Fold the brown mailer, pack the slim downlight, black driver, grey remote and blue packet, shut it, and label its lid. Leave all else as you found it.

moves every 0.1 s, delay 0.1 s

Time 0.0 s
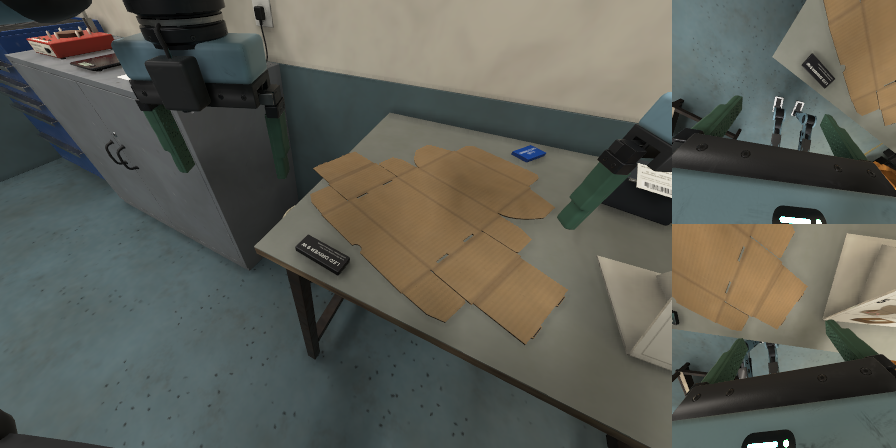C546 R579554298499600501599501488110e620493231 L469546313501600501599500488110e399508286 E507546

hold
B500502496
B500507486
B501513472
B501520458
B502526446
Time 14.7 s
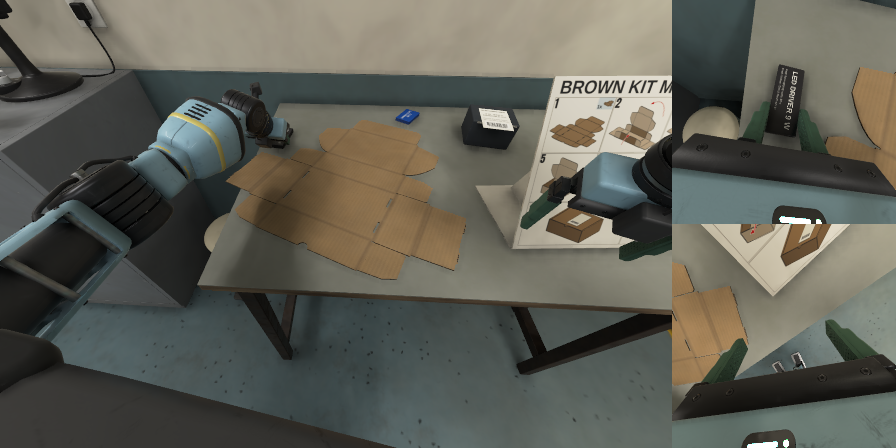C549 R584574304511597523589500455110e632535239 L458603419514572568598500481039e427562308 E511549

R500500500500500499500
R500500500
hold
hold
R485505519503500499460 L500500500500500500517
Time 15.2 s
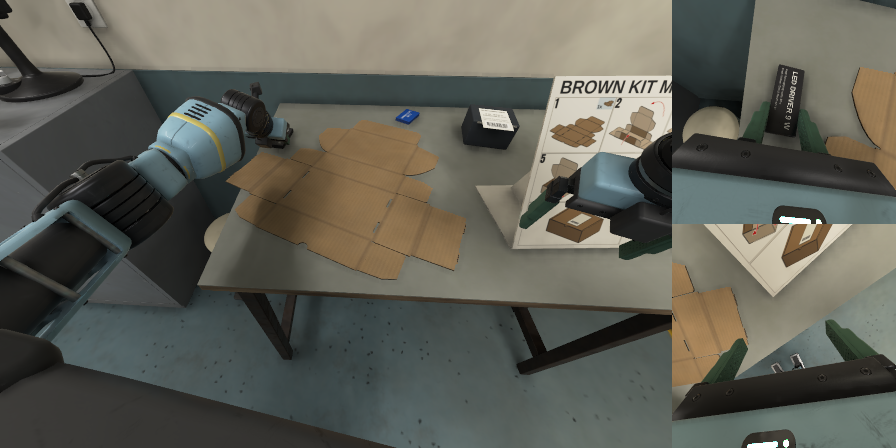C549 R584574304512597523589500455110e632535240 L458603419514572568598500481039e427562308 E511549

R469510538505500498460 L500498500
R461513546506500497460e471499544 L500484501
R463513545507500497460 L500471498498502501460
R465512545507500497460 L507478484492509503460
R468516546506500497460 L513496470485516505460
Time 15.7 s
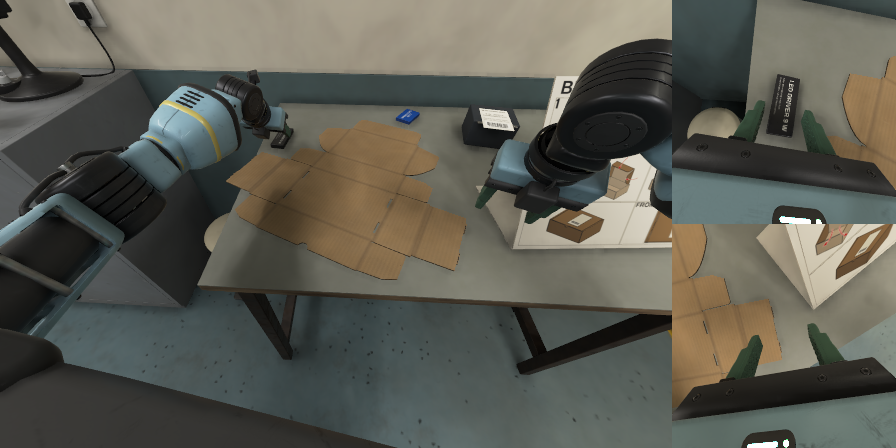C549 R566580326517593533589500454050e617536261 L459595416516575564597501475038e425559309 E511549

R480523547507499497460 L515505464482518506462e497491501
R494531547507499498464 L514506466484516506500
R508536544506500498500e485517512 L509503478490510504500
R515536538504500499500e489517508 L504501491
R511523523e495511504
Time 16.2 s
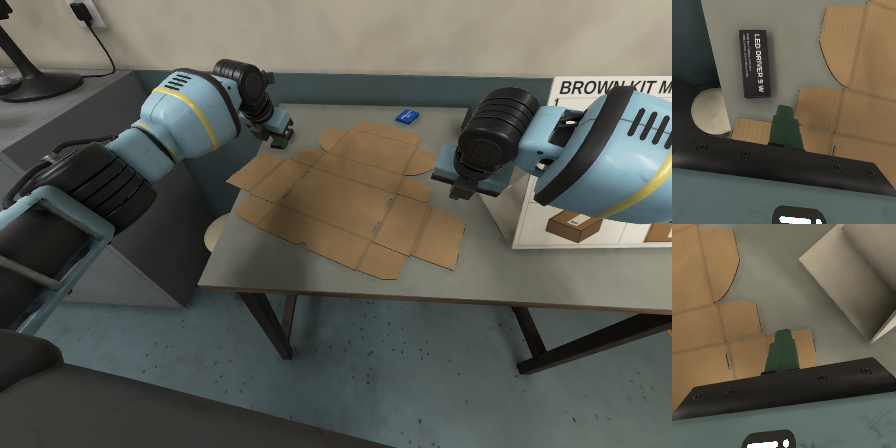C549 R564597350521589541589500455000e605544271 L464597403521588542589501455000e424556309 E511549

R504509508 L500501500
R502501501501500499500
hold
hold
hold
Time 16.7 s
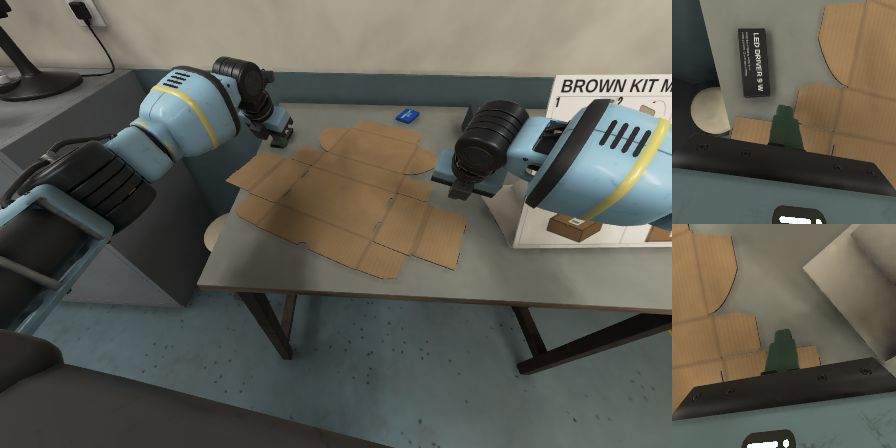C549 R565598352521588542589500455000e605545271 L464597403521588542589501454000e424556309 E511549

hold
R503512499 L498512501
R505523498 L497522503
R504521498 L497520502
R501510499 L499510500
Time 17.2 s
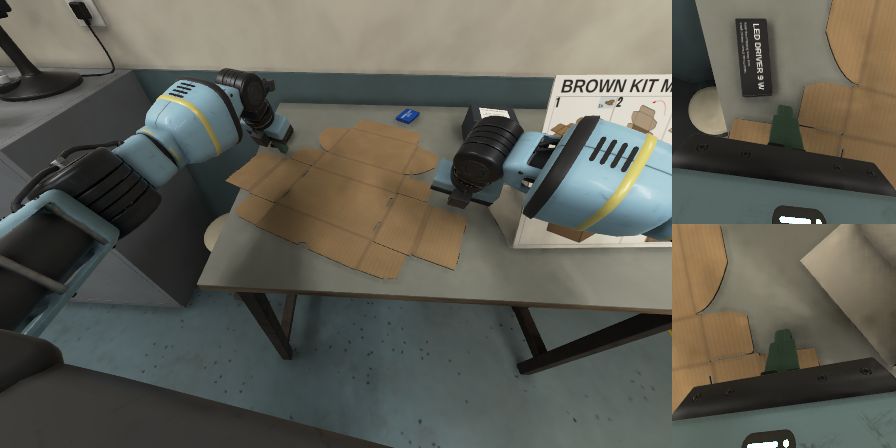C549 R567605351521588542589500455000e606548270 L463603403521588542589500454000e425559308 E511549

R499506499 L498506498
R498507497 L498507497
R496507493 L496507493
R494507488 L494508489
R494507488 L494508490
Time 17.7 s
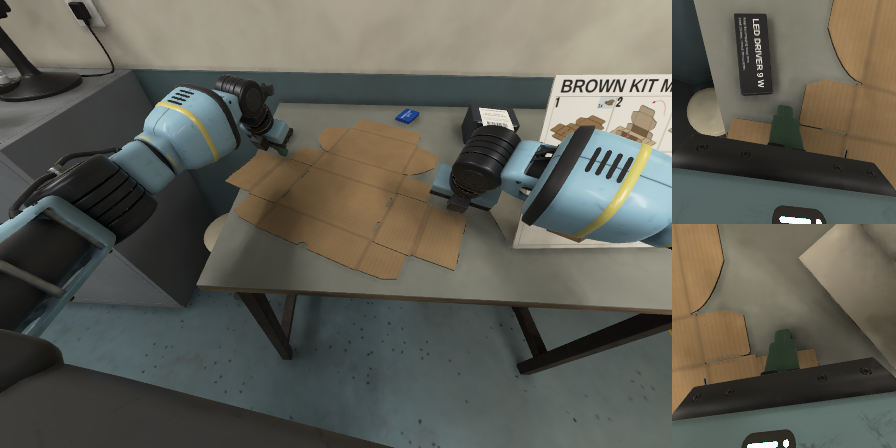C549 R566605350522587544589501454000e606549270 L463603402522587544589501454000e420561307 E511549

L495508492497500501500
hold
hold
B499500500
B491499500
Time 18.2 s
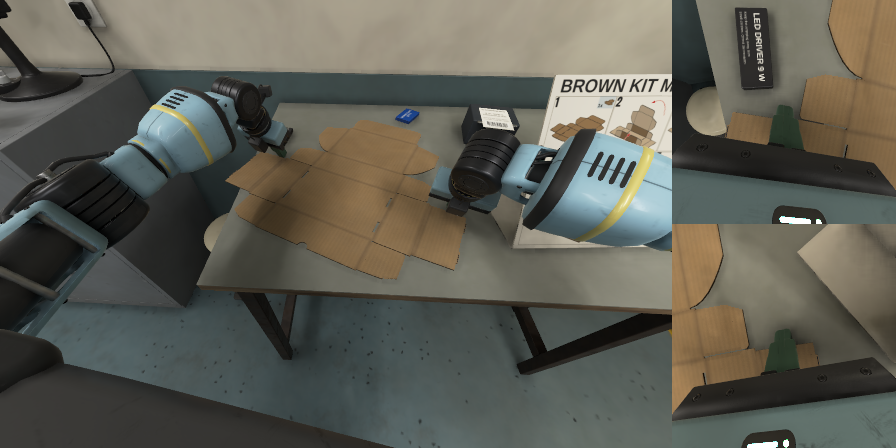C549 R566605349522587544589501455000e607549269 L462603401522587544589500454000e419561307 E511549

B478497500
R497508492497500501500 B470496500
B473497500
B486498500
hold
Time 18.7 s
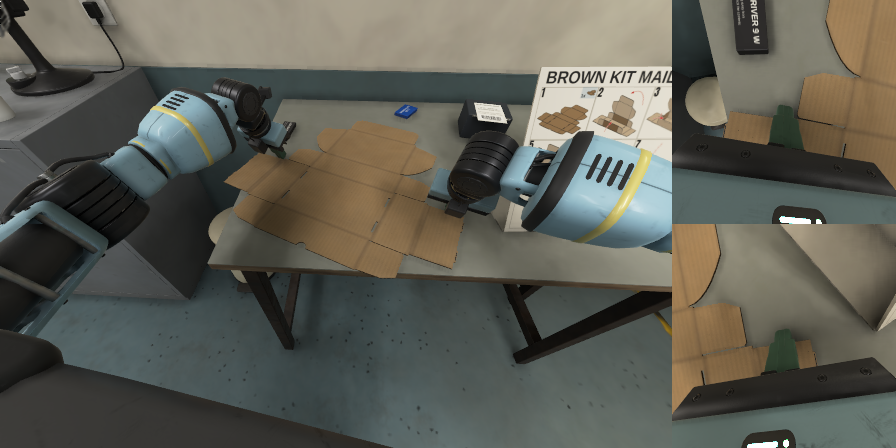C549 R565605349522587544589501455000e607550271 L462604401522587543589500454000e419562308 E511549

hold
hold
hold
hold
hold
R498502494500488500500 L497503491500497500500
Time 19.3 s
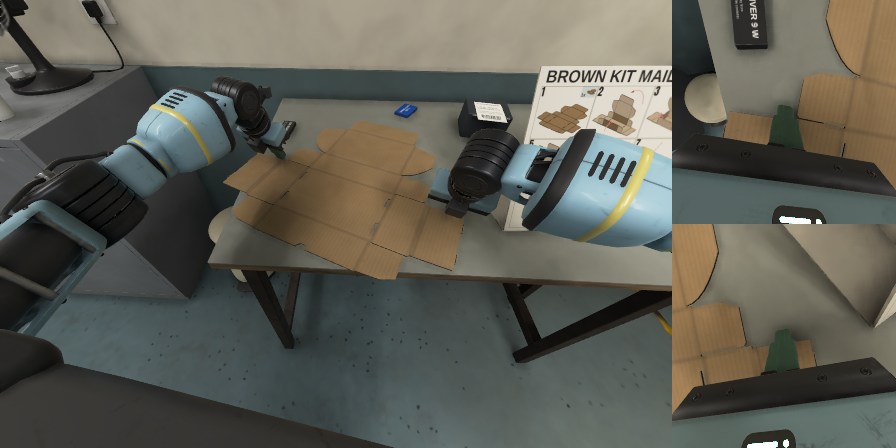C549 R565605348521588543589500455000e607549270 L462604400521588542589500454000e419562308 E511549

R496502486501477499500 L494503479500495500500
R494503479501472499500 L492504471500494500500
R494503478500473499500 L491504468500494500500
R496503485499483499500 L491505469500494500500
L492505471500493500500
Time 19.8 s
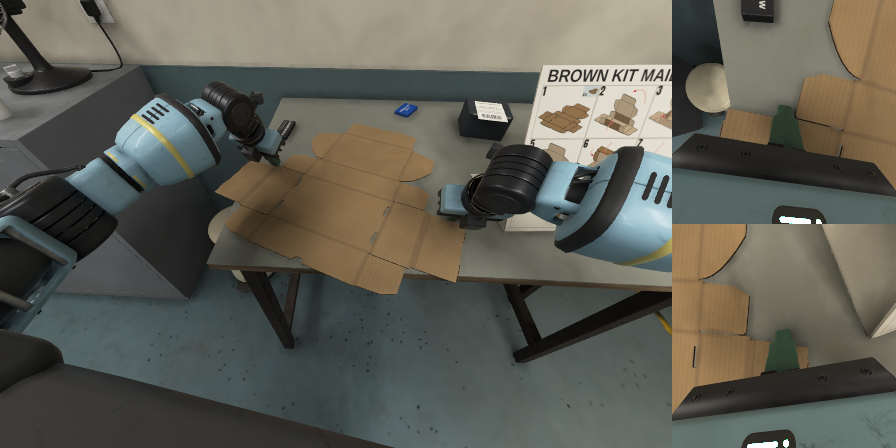C549 R563605340504587549600499492000e617549261 L458603388518588545593500463000e403566301 E511549

L492505470499493500500
L492506468498494500500
L491506469498494500500e478501487
L491506469498494500500
L491507469498494500500
